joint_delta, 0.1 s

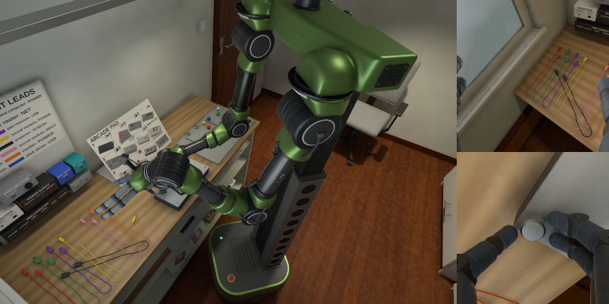R joints -9 -1 76 -12 -37 -161, 501 -167 66, -1 0 -100, -100 4 1, 29, tips 0 -24 145, 12 23 147, -12 23 146. L joints 0 8 133 34 -98 69, 597 166 522, 85 5 -53, -16 -93 -34, 126, tips 0 75 145, 12 -75 147, -12 -74 146. Torso joints 825. Base. Camera 421 667 1184, -22 -66 -72, -97 24 7

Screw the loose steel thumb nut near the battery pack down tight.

R505498501524508463499t500500500i500500500m500500500 Lt500499500i500500500m500500500 B500500500
